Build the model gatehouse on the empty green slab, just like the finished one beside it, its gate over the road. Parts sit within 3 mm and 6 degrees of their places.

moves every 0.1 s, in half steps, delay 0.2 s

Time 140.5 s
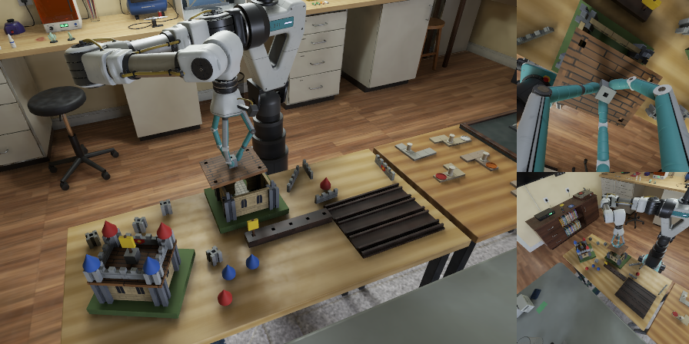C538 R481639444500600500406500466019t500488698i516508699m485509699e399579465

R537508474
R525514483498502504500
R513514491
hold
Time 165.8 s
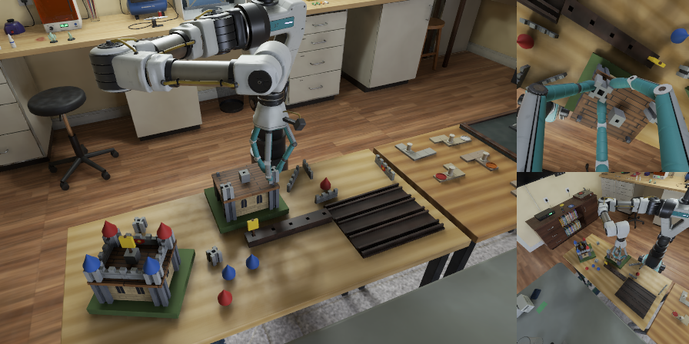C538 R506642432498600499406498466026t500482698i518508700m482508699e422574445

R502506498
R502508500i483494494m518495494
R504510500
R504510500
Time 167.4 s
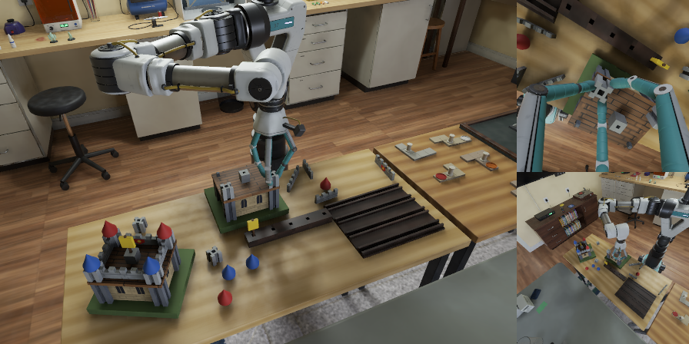C538 R506646432498600499406498466025t500483698i518509699m482509699e422576445

Ri501500500m499500500
Rt500498500i501501500m499501500
Rt500498500i501501500m498501500
Rt500496500i502502500m498502500
Rt500489501i507505500m493505500
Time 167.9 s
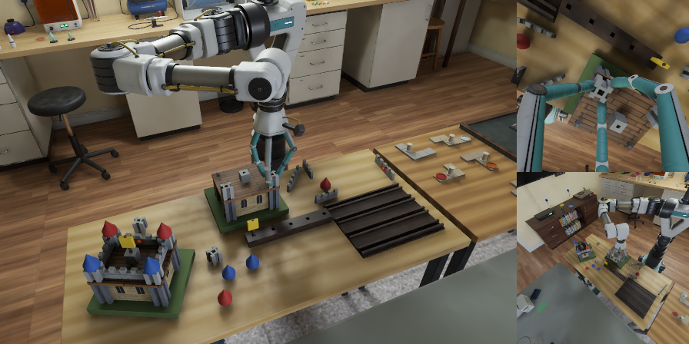C538 R506646432498600499406498466029t500482698i520509700m481509699e422576445

Rt500484501i508506500m492506500
Rt500483502i506505500
Rt500494501
Rt500501500
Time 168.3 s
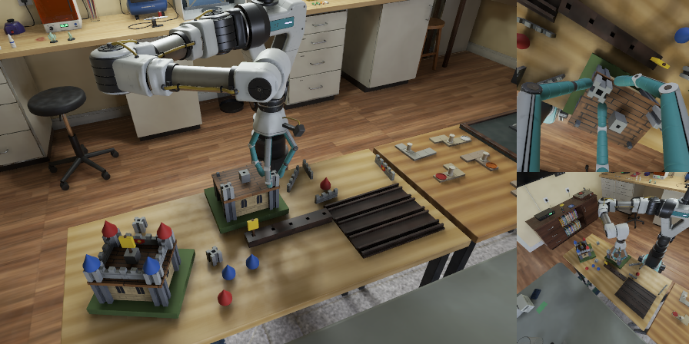C538 R505646432498600499406498466045t500471699i526513700m475514699e422576446

Rt500504500
R504494498t500503500
R504482498
R500466496
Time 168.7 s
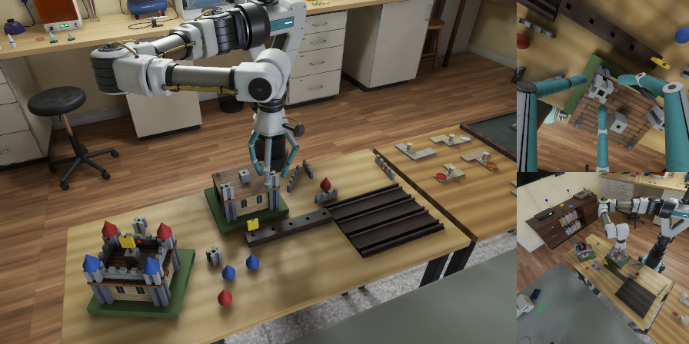C538 R505646432498600499406498466053t500466699i528516700m472516700e422576446

R495452490500498500500
R481454475500496502500
R464466454502492500500
R447482435502490500500
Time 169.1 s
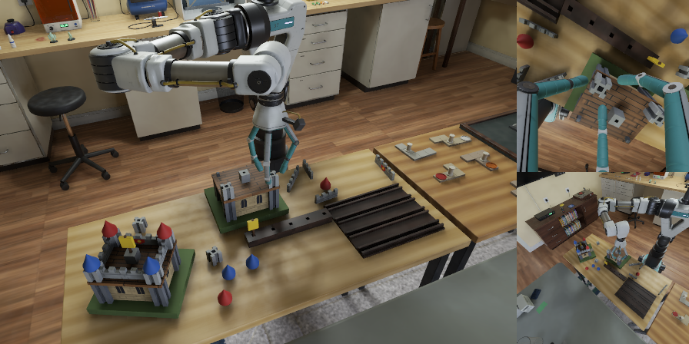C538 R505641432498600499406498466052t500468700i528516700m472516700e421575446

R432494418502486500500e444500539
R425502412500484500500
R421508408500482500500
R421516406500480500500
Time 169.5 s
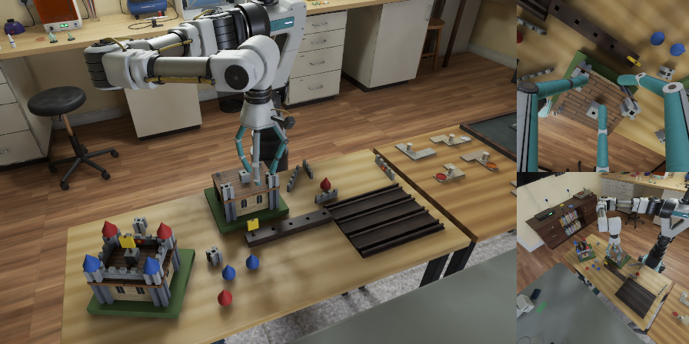C538 R497636422498600500408498460052t500468700i528516700m472516700e417574449

R421526406500480500500
R425538410500480498500
R430552418500480498500
R440564429498482500500
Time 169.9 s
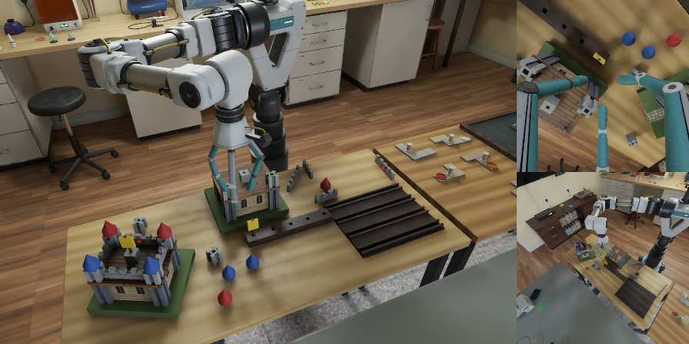C538 R483638406499600500413499450052t500468700i528516700m472516700e412576452

R453574443498484500500
R468578460498488500500
R479576475500490500500
R489570483
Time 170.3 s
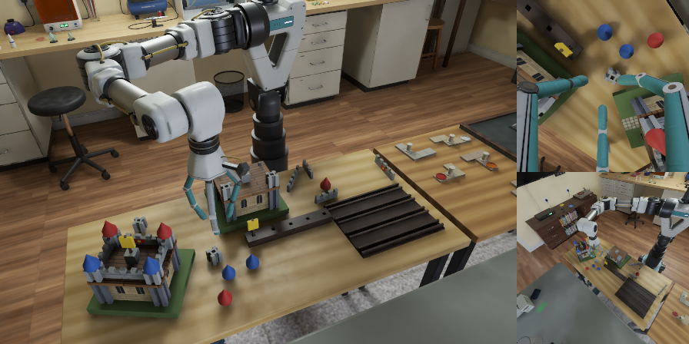C538 R472648394500600500419500441052t500468700i528516700m472516700e410579454

R496560492500494500500
R500546496
R502526498
hold
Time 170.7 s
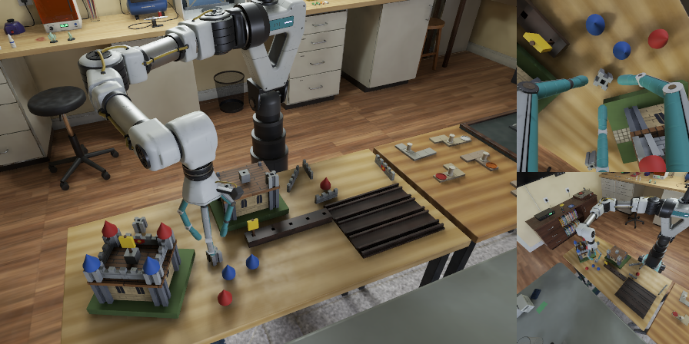C538 R469660390500600501422501437052t500468700i528516700m472516700e410582453

hold
hold
R502514498t500503500i497499500m503499500
R502526498498500502500t500503499i495498499m504498499
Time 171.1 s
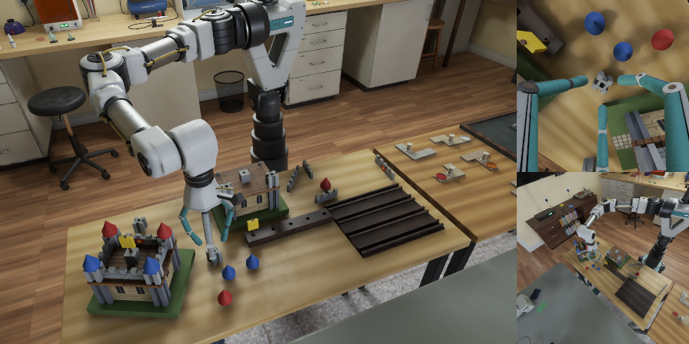C538 R469663390500600500423501436052t500468700i528516700m472516700e411582453

R504536498t500508498i490495498m510495498
R504536500t500501500i498499500m501499500
R504532500500500500500t500505499i495497499m505497499e487498509
R502526498t500497501i504502501m496502501
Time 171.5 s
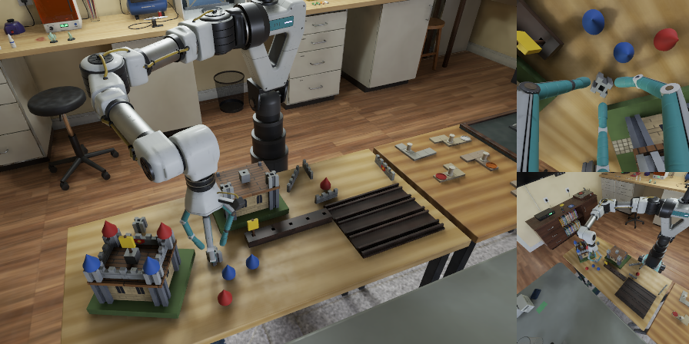C538 R469667390500600500423499436039t500473698i522513698m478513698e411583453

hold
R502508498
hold
hold
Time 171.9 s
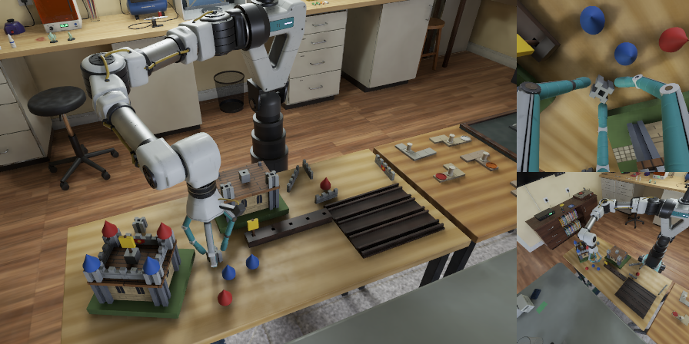C538 R469671390500600500423500436044t500471699i524514699m476514699e411583453

hold
hold
R502504500
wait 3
R502502498t500502500i498499500m502499500
Rt500504500i496498500m504498500
Rt500504500
Rt500504500i496498500m504498500
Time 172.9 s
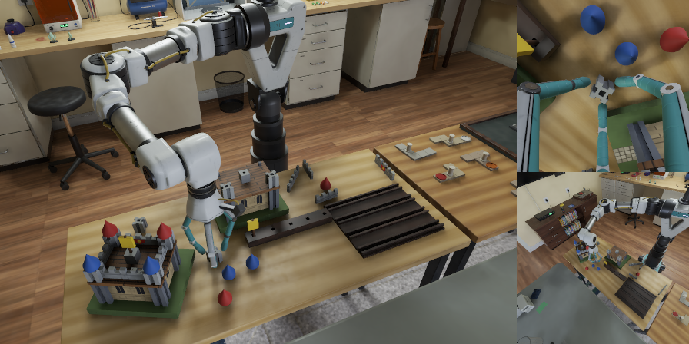C538 R469671390500600500423500436043t500472699i524514699m476514699e411583453

Rt500504500i496498500m504498500
Rt500504500i496498500
Rt500504500i496497500m504498500
Rt500504500i501500500m499501500
